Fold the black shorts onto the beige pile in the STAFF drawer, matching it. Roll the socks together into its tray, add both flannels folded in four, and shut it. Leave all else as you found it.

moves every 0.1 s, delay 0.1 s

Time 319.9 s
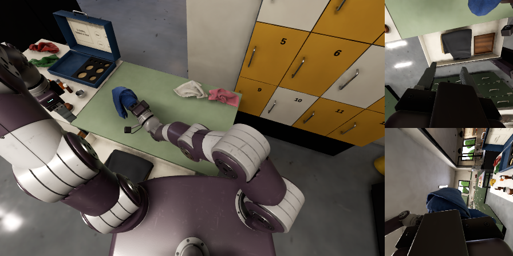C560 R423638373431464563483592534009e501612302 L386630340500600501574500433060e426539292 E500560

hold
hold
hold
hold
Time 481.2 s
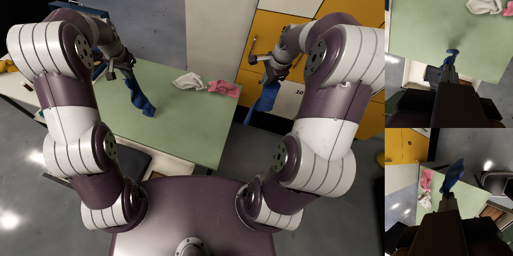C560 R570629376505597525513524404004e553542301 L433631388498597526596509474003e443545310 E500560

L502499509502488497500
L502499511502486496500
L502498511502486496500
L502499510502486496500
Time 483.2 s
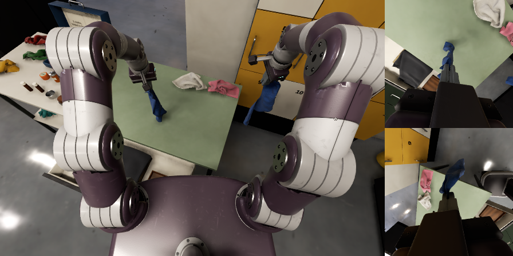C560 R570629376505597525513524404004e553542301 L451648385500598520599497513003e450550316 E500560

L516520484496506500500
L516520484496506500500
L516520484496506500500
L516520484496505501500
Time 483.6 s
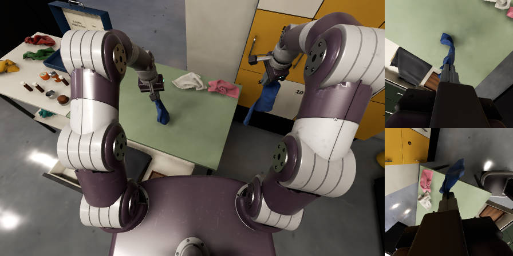C560 R570629376505597525513524404004e553542301 L458657379501599514600498504003e454553318 E500560

L516520485497505501500
L516520485497506500500
L516520484496506500500
L516520484496506500500
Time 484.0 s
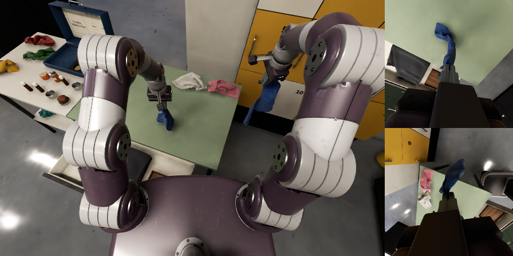C560 R570629376505597525513524404004e553542301 L466667372501600508600499496003e458557321 E500560

L516520484496506500500
L515520484496506501500
L516519486497505501500
L519520491
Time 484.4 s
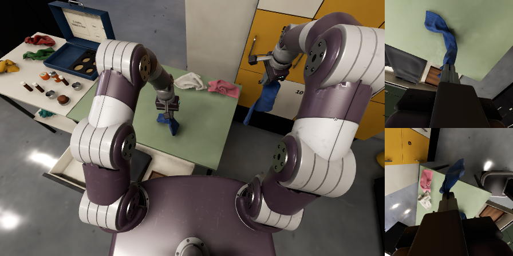C560 R570629376505597525513524404004e553542301 L473676365500600502599500487003e463562323 E500560

L521520496500499499500
L521520498500498499500
L522519498500498499500
L522519499500498499500
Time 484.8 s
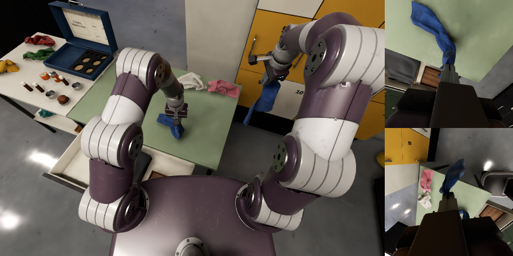C560 R570629376505597525513524404004e553542301 L481685363500600500599500486003e470569326 E500560

L522520499500498500500
L522520499501498500500
L522519498501498499500
L521519498500498499500
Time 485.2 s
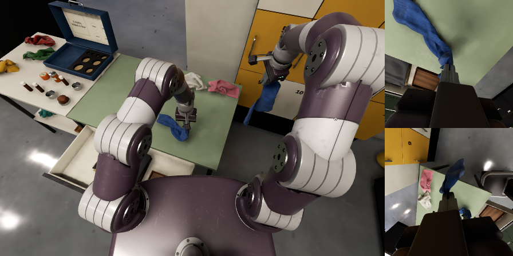C560 R570629376505597525513524404004e553542301 L492695362499600500599501490003e477577328 E500560

L521520498500498499500
L522520498501498499500
L521520498501497500500
L521519498500497500500
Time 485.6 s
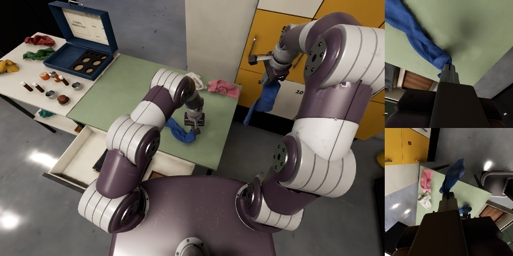C560 R570629376505597525513524404004e553542301 L501704362500600500600500493003e484587329 E500560

L522519499500498499500
L522520499500498499500
L521520498
L519517499501498499500
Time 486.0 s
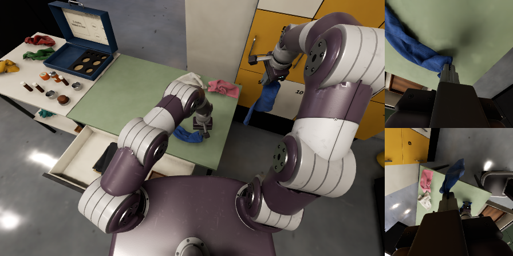C560 R570629376505597525513524404004e553542301 L511713361500600499600500497003e490597328 E500560

L518515498501497499500
L517514498
L515513499500498500500
L509508499
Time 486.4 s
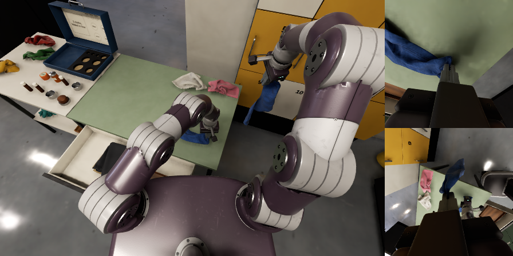C560 R570629376505597525513524404004e553542301 L520721361500600500600500500003e495607327 E500560

hold
hold
hold
hold
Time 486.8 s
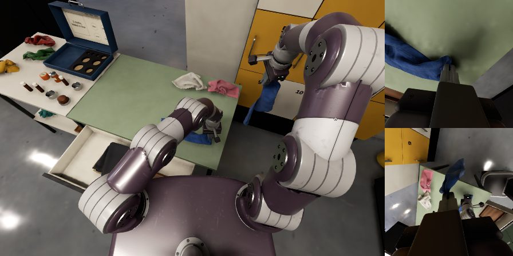C560 R570629376505597525513524404004e553542301 L522723361500600500600500501003e496611326 E500560

hold
L498499499
hold
hold
hold
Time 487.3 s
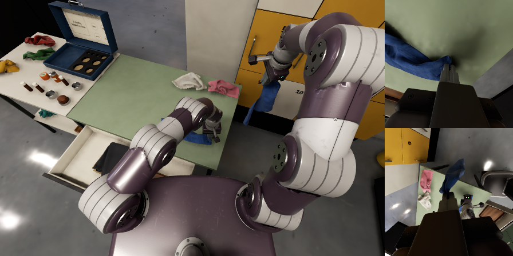C560 R570629376505597525513524404004e553542301 L522723361500600500600500501003e496610326 E500560

L499499499500500500512
L499498499500500500527
L499497499
L499494499500500499505
L499484499
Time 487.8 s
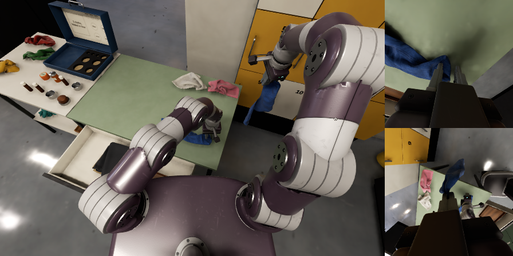C560 R570629376505597525513524404004e553542301 L522723361500600500600500501030e496610326 E500560

L499473499501500500505
L499468498
L496469498
L478477501
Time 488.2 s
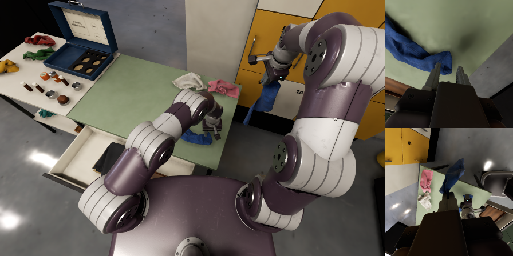C560 R570629376505597525513524404004e553542301 L522713361500600501600500501040e496600325 E500560

L459486503
L451491503
L449491504
L450490503
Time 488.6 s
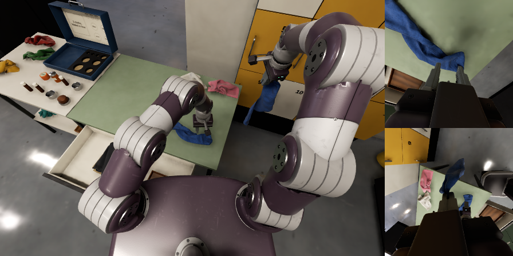C560 R570629376505597525513524404004e553542301 L507706362501600501600499501040e487589328 E500560

L450490502500501501500
L450490503
L450491503
L449491503
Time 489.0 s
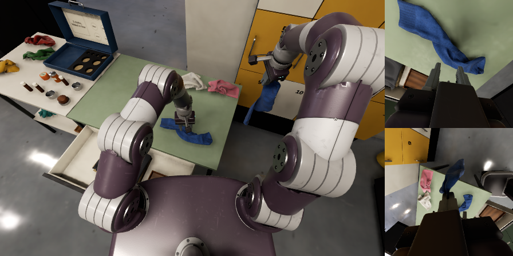C560 R570629376505597525513524404004e553542301 L486701364501600501600499501040e474582331 E500560

L449490503
L450490503
L450491503500501501500
L450490503
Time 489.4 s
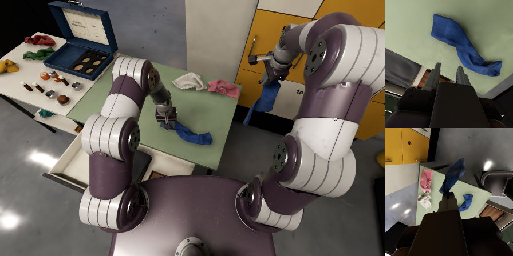C560 R570629376505597525513524404004e553542301 L465697366501600500600499501040e459578332 E500560

L450490503
L450490503
L450490503
L450490503
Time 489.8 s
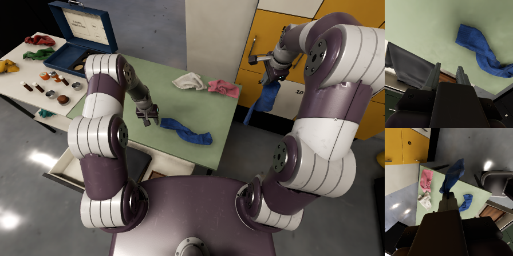C560 R570629376505597525513524404004e553542301 L443693368501600500600499500040e445575332 E500560

L450490503
L450490503500501501500
L450490503
L450490503
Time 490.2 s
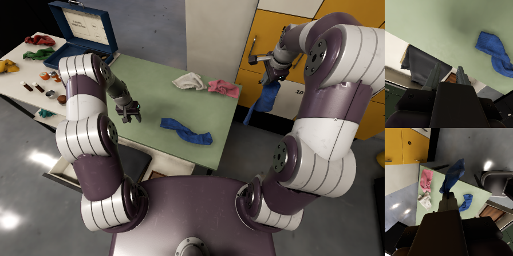C560 R571629376505597525513524404004e554542301 L422689370501600500600499499040e432574330 E500560

L450490503
L451490503
L451490503
L451490503500501501500
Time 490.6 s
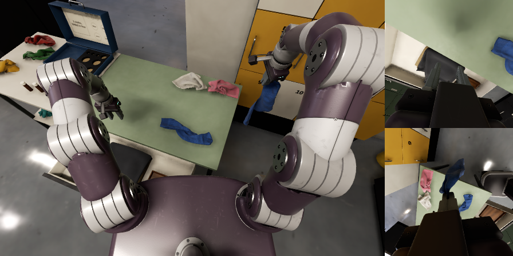C560 R571629376505597525513524404004e554542301 L400685372501600500600499499040e420576328 E500560

L455490502
L473494501
L492498500
L500498499
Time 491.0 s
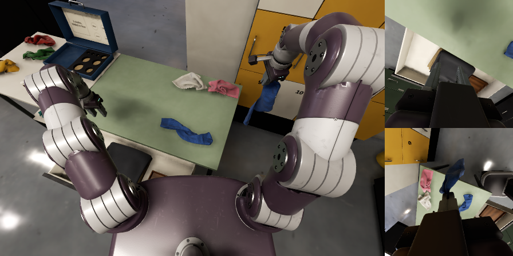C560 R571628376505597525513524404004e554542301 L383682373501600500600499498040e411581326 E500560

hold
hold
hold
L501499499
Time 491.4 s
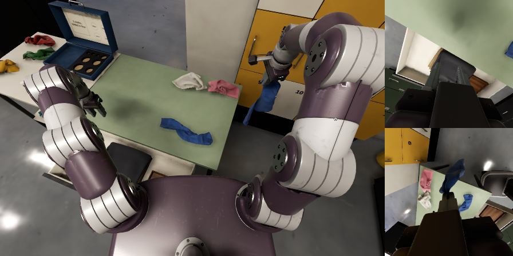C560 R571629376505597525513524404004e554542301 L382681373501600500600499498040e411581326 E500560

L502499500
hold
hold
hold
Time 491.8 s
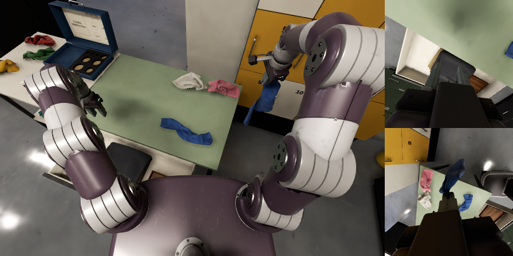C560 R571629376505597525513524404004e554542301 L383682374500600500600500498040e411581326 E500560

L511504500500507500500
L522509501500515500500
L525511502500517501500
L525511502500517501500
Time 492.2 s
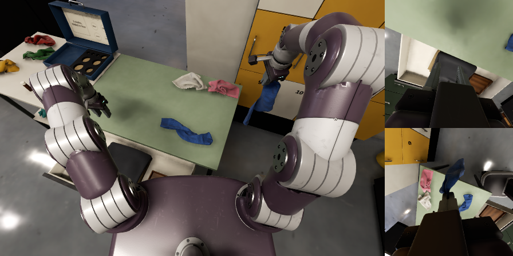C560 R571628376505597525513524404004e554542301 L389684374500600500599500483040e414581327 E500560

L525511502500518500500
L525511502500517500500
L524511503501517500500
L524511502500517499500
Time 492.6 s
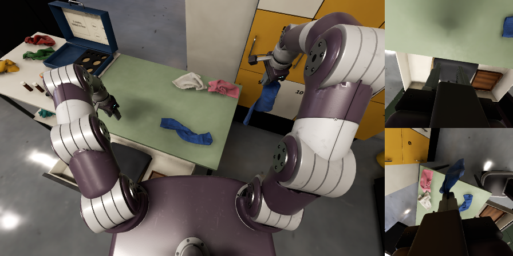C560 R571629376505597525513524404004e554542301 L399690375500600500591500458040e419582330 E500560

L524511502500517500500
L525511503501517500500
L525511502500517500500
L524511501500517500500
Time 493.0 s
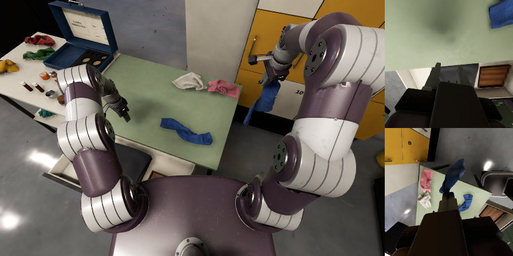C560 R571629376505597525513524404004e554542300 L410695377500600500576500435040e424584333 E500560

L524511502501517500500
L524511503500517500500
L524511503500517500500
L524511502500517500500
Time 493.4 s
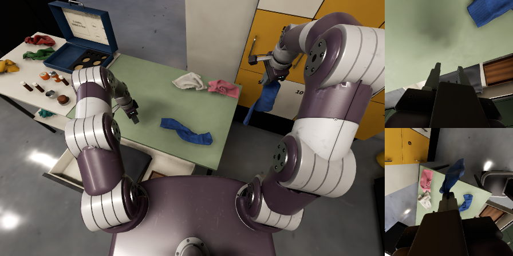C560 R571629376505597525513524404004e554542301 L421701378500600500556500417040e431587335 E500560

L524511502501517500500
L524511502501517499500
L524511502500517499500
L524510503500517500500
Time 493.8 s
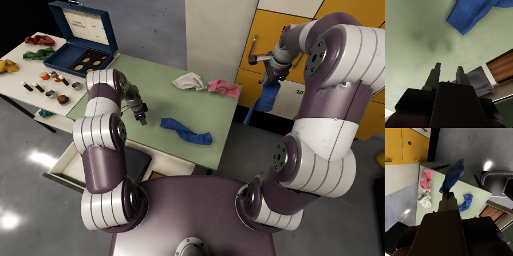C560 R570629376505597525513524404004e553542300 L431706379500600500533500405040e437591338 E500560

L524510503500518500500
L524511502501518500500
L524512502501517500500
L524511502500516500500
